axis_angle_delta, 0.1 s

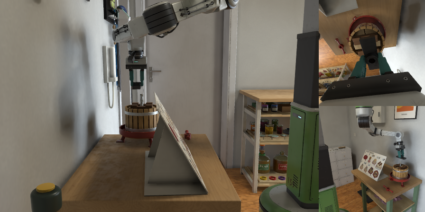R 699 -111 290, 1 -20 -98, 100 2 1, 36. Base. Camera 574 1255 410, 2 -99 -17, -100 -1 -1

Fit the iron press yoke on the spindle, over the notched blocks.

position: -1.9 -1.5 -0.9; rotation: -0.23 0.91 0.34 0.9; gripper: 0.1
base: 0.0 0.0 0.0
